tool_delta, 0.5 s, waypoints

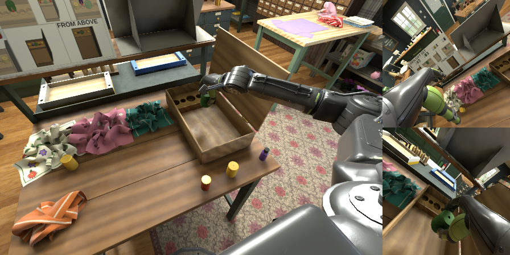R 65 448 570, -11 97 23, -40 -25 88, 40, tips 15 18 124, 24 72 125, 7 73 125, -10 43 56, -22 42 51. L -270 50 378, 0 100 0, 42 0 -91, 96, tips 15 12 123, 21 -106 124, 4 -106 125, -13 -107 122, -28 -104 102. Base. Head -25 48. Camera 607, 1 74 67, 100 -1 0

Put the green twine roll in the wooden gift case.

R497626544500497509485t501515497i499493499m500494498r500499500l500500500 L500500500500500500500 B500500500 E501500
